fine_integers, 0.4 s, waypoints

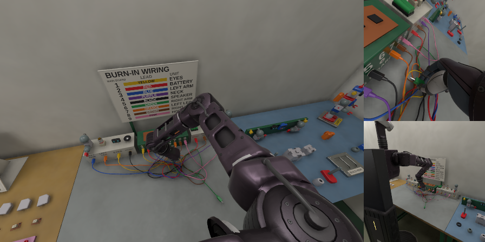R 457 -160 65, 11 14 -98, -38 -91 -17, 7, tips 13 30 104, 19 49 105, 5 50 104, -9 36 47, -18 35 43. Base. Head -28 46. Camera 122 -40 713, 61 -33 -72, -47 -88 0
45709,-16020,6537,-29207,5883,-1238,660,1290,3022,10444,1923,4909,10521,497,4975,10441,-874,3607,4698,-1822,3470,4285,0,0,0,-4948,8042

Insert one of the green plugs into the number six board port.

50643,-17991,6568,-29115,6304,-1148,0,1593,4716,9849,1751,3710,10132,497,4474,10241,-905,3556,4650,-1761,3389,4351,20,15,-7,-4954,8042
